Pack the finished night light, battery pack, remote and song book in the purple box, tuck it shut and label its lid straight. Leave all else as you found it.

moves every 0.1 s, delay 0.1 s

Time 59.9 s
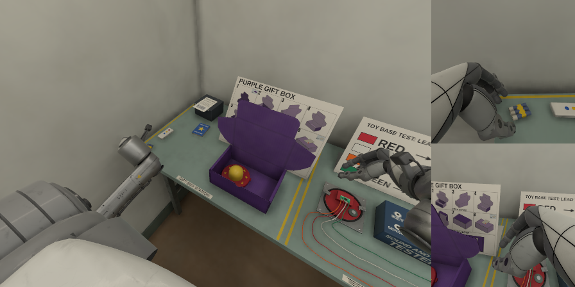C545 R588604328456582536563500577010t515532635i516569635m507547580r490544571e635600220 L421650393519582554594500467048t513484635i524413637m506428630r489424629e402632279 E533546

Lt497517497i494486497m501512467r499519454
Li498493498m501503481r501506469
Li498496499m501500493r502501489
Lr501500494
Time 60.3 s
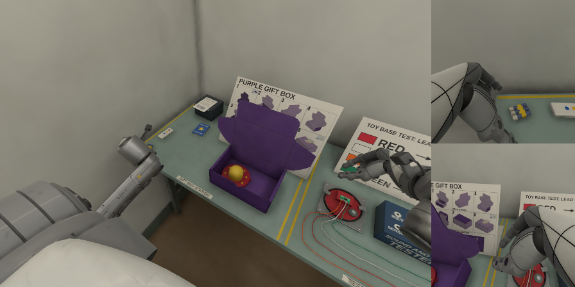C545 R588604328456582536563500577010t515532635i516569635m507547580r490544571e635600220 L421650393519582554594500467070t509509633i517393636m506453584r488457577e402632279 E533546

Lt500496501i499501500
L500500501t501492501i500505501
L500502502t502489501i500508500
L501503503500499500500t502489500i500507499
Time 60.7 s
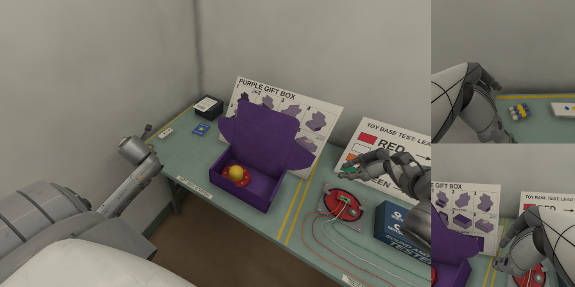C545 R588604328456582536563500577010t515532635i516569635m507547580r490544571e635600220 L421650393519582554594500467063t510504634i516396637m507453581r489457571e402632279 E533546

L501503502t502490499
L501503502t502490495i500505499
L501503503t502490493i500507497
L501503503500499500500t502490490i500510493
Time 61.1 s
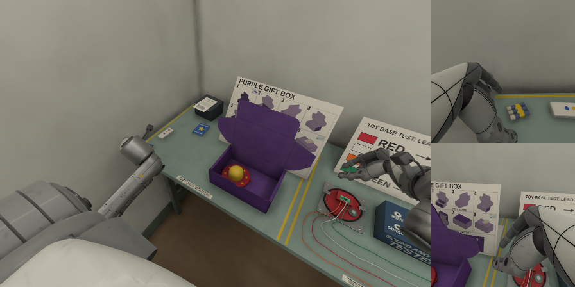C545 R588604328456582536563500577010t515532635i516569635m507547580r490544571e635600220 L421652394518582554595500468048t512492633i516402635m507453581r489457571e403633280 E533546

L501503503t502493493i500510490
L500503502t501497496i500510491
L500502502501499500500t500499498i500504495
L501502502i500503498
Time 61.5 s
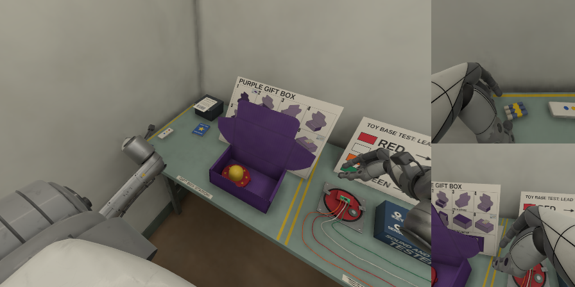C545 R588604328456582536563500577010t515532635i516569635m507547580r490544571e635600220 L422654396518582554595500469031t514481623i516416625m507453581r489457571e404633281 E533546

L501503503t500499500
L501503503t500498500
L501503503500499500500t500499502i501503500m500500499
L501503502t500495501i501506499m500500497r500500498
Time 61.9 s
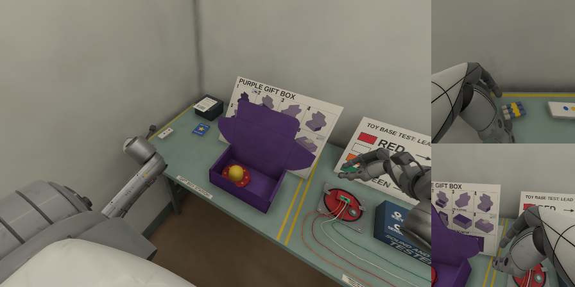C545 R588604328456582536563500577010t515532635i516569635m507547580r490544571e635600220 L422655397517582554595500470029t514481622i517419623m507453581r489457571e406634282 E533546

L501504503t500501500i500500501m500500499r500500501
L501507507t500500498i499497500m500500501r500500501
L501510511t500501499e503499511
L500510510
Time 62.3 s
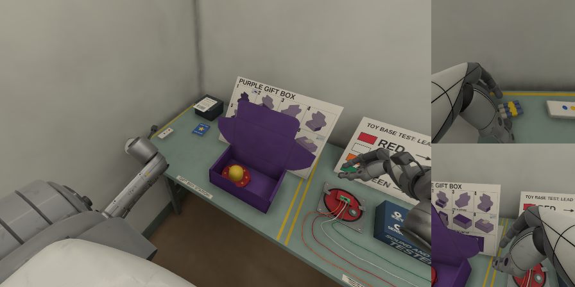C545 R588604328456582536563500577010t515532635i516569635m507547580r490544571e635600220 L423658400517582555596500471027t515480622i517420623m507453580r489457571e408634285 E533546

L500507508t500498500i500503500
L501504504t501495500i501505500
L501502502t501495500
L500501500t501495500i501505500
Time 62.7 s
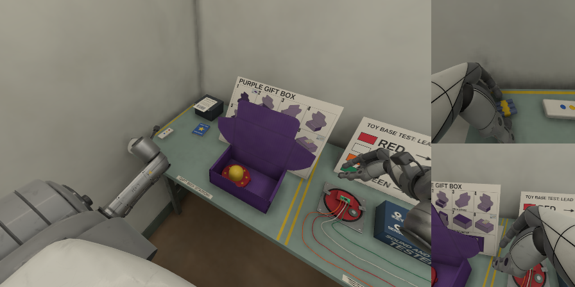C545 R588604328456582536563500577010t515532635i516569635m507547580r490544571e635600219 L423661403517582554596500471023t515477622i517423623m507453580r489457571e408634287 E533546

Lt501496500i500504500
Lt501496500i500504500
Lt501496500i500504500
Lt500499500i500501500
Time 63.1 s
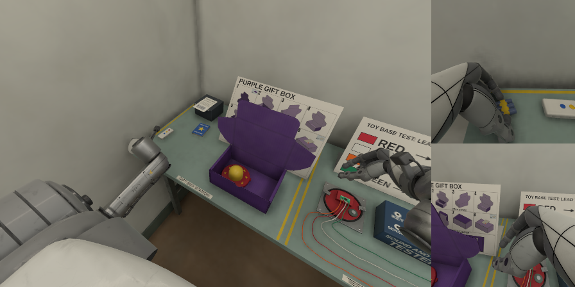C545 R588604328456582536563500577010t515532635i516569635m507547580r490544571e635600220 L423662404517582555596500471016t516472622i517427623m507453580r489457571e408634287 E533546

L500498499t500496499i501504499m500500499r500500499
L500495499t500492498i501508497m500500496r500500497
L500490499t501489497i502510496
L500485499t501490497m500500497r500500497
L500480499t501489497i502511496m500500497r500500497
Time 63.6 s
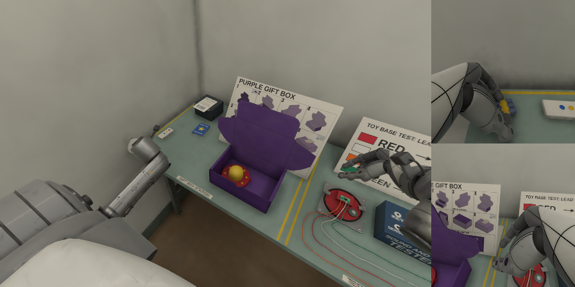C545 R588604328456582536563500577010t515532635i516569635m507547580r490544571e635600219 L423660404517582555596500471014t516471622i518428623m507453577r489456569e408634287 E533546

L500474499t500489497m500500497r500500497e496495509
L500472499t500489498m500500497r500500497e495494510
L500481499t500489498m500500497r500499497
Lt501489498m500500497r500499497
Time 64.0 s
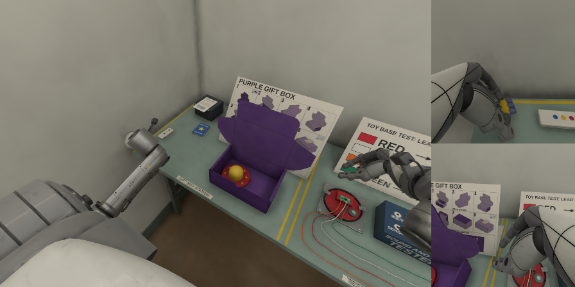C545 R588604328456582536563500577010t515532635i516569635m507547580r490544571e635600219 L423650403517582555596500471014t516470622i518428623m507453573r489456565e406633289 E533546

Lt501489497m500500497r500499497
hold
L504499498t501489497m500499497r500499498
L518500493503502499500
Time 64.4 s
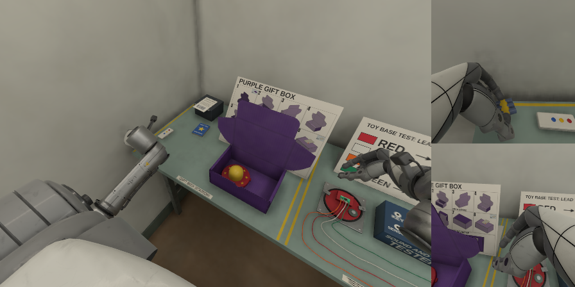C545 R588604328456582536563500577010t515532635i516569635m507547580r490544571e635600219 L423650403517582555596500471014t516470622i518428623m507452569r489455561e407633290 E533546

L533500487505504499500
L544496482506506499500e513510489
L550489481506506499500e514509493
L551485481505507498500e517509496
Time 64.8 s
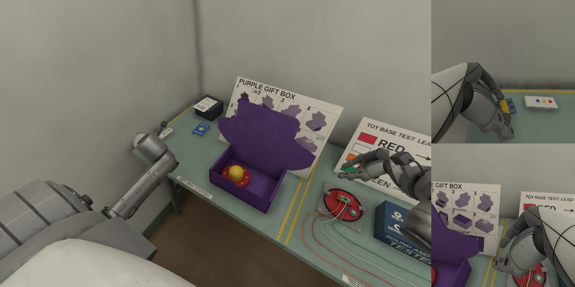C545 R588604328456582536563500577010t515532635i516569635m507547580r490544571e635600220 L440648398522578559593501464014t516470622i518428623m507452568r489454561e412636285 E533546

L551482482504507498500e519508499
L550481481503507499500e520507502
L550481480502507499500e521507503
L549482478502507499500e522507504
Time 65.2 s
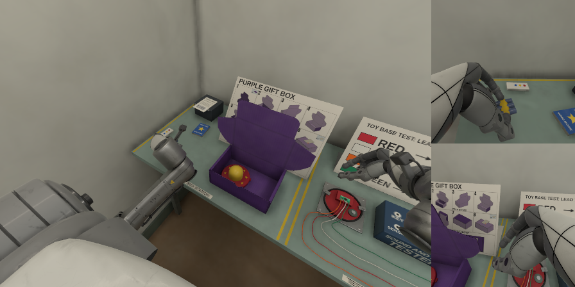C545 R588604328456582536563500577010t515532635i516569635m507547580r490544571e635600220 L458641391527575561590502457014t516470622i518428623m507452568r489454561e418639285 E533546

L550482477501507499500e524507506
L549482476500508500500e526507507
L549483477499508500500e529506509
L549486477499508500500e531505510
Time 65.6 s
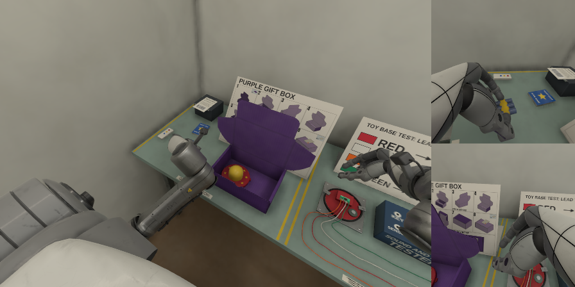C545 R588604328456582536563500577010t515532635i516569635m507547580r490544571e635600220 L478634382534574558585502448014t516470622i518428623m507452568r489454561e427642286 E533546

L551489477498507501500e534504511
L552494478497507502500e536503510
L553499480496508503500e538502509
L553505482495508503500e538501508
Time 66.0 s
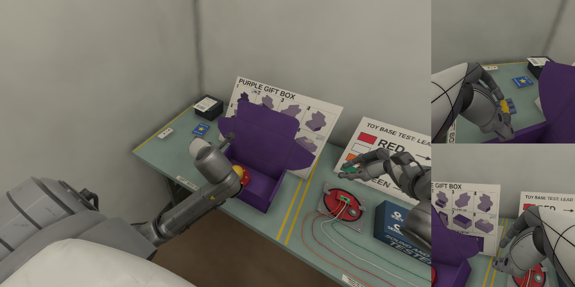C545 R588604328456582536563500577010t515532635i516569635m507547580r490544571e635600220 L502631372537577552579503439014t516470622i518428623m507452568r489454561e444644291 E533546

L553509484495507503500e537500507
L552515486494507504500e535498505
L551519488493507504500e534497504
L549521489493507505500e534497504
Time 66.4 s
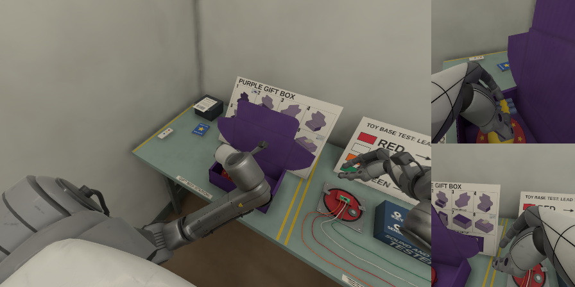C545 R588604328456582536563500577010t515532635i516569635m507547580r490544571e635600220 L524638365537583542573502432014t516470622i518428623m507452568r489454561e459644293 E533546

L549523490493507506500e534496504
L547525491493507506500e533494504
L542526492493507506500e529493504
L526528495492507507500e518496504
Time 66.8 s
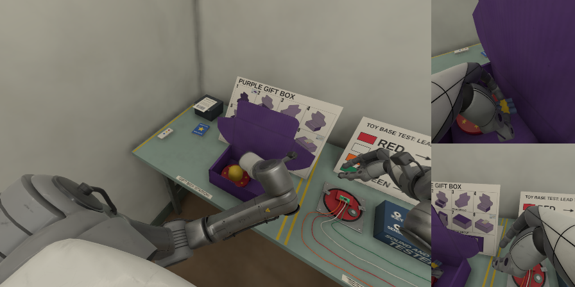C545 R587604328456582536563500577010t515532635i516569635m507547580r490544571e634600220 L543648361532590530566502425014t516470622i518428623m507452568r489454561e472641294 E533546

L510527498492506508500e508497504
L502523500492506508500e504497506
L500517501493506507500
L498511500495504504500
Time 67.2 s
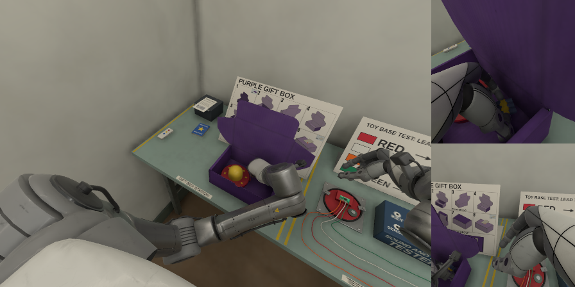C545 R587604328456582536563500577010t515532635i516569635m507547580r490544571e634600220 L546658360524595519560501420014t516470622i518428623m507452568r489454561e474641295 E533546

L496506499t501492498i501507498r500499500
L497503498500500500500t500498500i500502500r500499500
L498502499t500501500i500499500r500501500
Lr500501500
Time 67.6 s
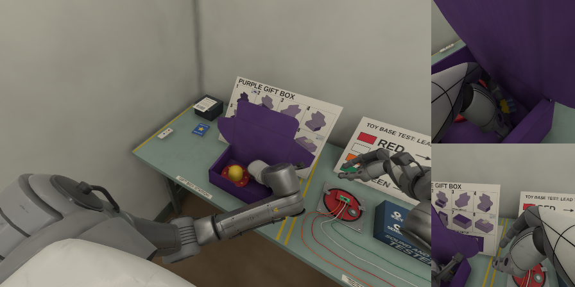C545 R587604328456582536563500577010t515532635i516569635m507547580r490544571e634600220 L546661360522596516558500419015t516471622i518428624m507452568r489454561e474641296 E533546

Lt500501500
Lt500501500i500499500
Lt500503500i500497500
Lt499506500i499494500m500501504r500501503
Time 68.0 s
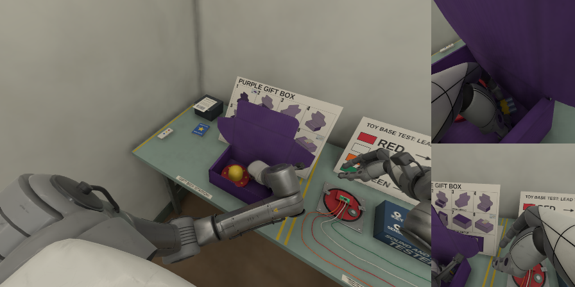C545 R587604328456582536563500577010t515532635i516569635m507547580r490544571e634600219 L546661360522596516558500419018t516473623i518426623m507452568r489455561e474641296 E533546

Lt499504500i499496500m500501506r500501506
L498499500m500500506r500501508
Lm500500507r500501506
Lm500500506r500501504
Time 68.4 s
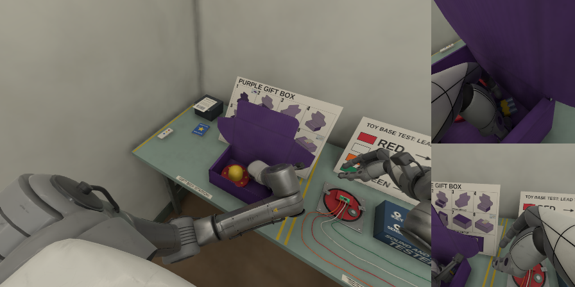C545 R587604328456582536563500577010t515532635i516569635m507547580r490544571e634600220 L545661360522596516558500419024t515477623i517422623m507452575r489456568e474641296 E533546

Lr500500503
Lm500500502
Lm500500501
L498490499502499497500
L497475498507497493500
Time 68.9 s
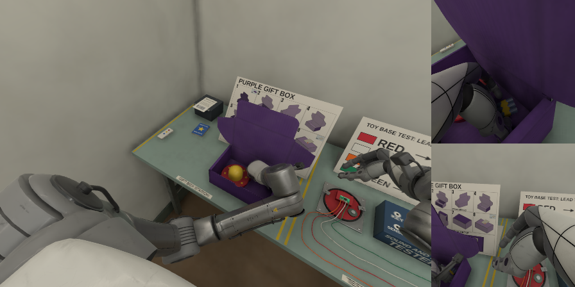C545 R587604328456582536563500577010t515532635i516569635m507547580r490544571e634600219 L545661360522596517559500419024t515477623i517422623m507453580r489456571e473641295 E533546

L493462498510496490500
L488456499510496490500e492502501
L475461501510496490500t499504500i499496500e481504501
L460472503509495491500e467506496
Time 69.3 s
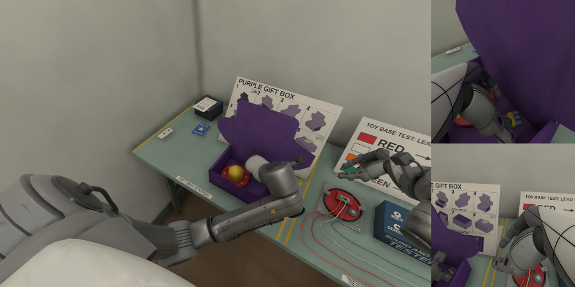C545 R587604328455582536563500577010t515532635i516569635m507547580r490544571e634600220 L543647360532590528562502422024t515477623i517422623m507453580r489456571e471642294 E533546

L448482504508495492500e457507491
L444486504508495493500i500499500e453506488
L444489504507495494500e454505488
L444490504505495495500e455502488
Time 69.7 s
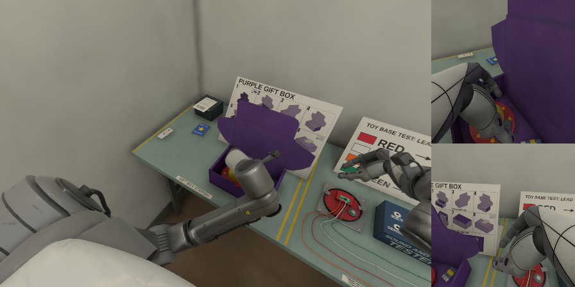C545 R587604328455582536563500577010t515532635i516569635m507547580r490544571e635600219 L525638362541582541567503426030t514481623i516418623m507453580r489456571e455644291 E533546

L444491506504495496500e458499489
L444491507503495498500e460497490
L445492509501494499500e463495492
L445493510500495499500e465493494
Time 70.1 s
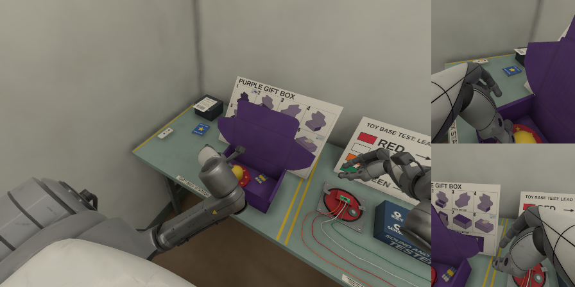C545 R588604328455582536563500577010t515532635i516569635m507547580r490544571e635600220 L500633365542577548573503432030t514481623i516418623m507453580r489456571e433644285 E533546

L446495514499495500500e467492497
L448499518497495502500e470492501
L451502524496495502500e473490506
L454507529495496502500e476489510
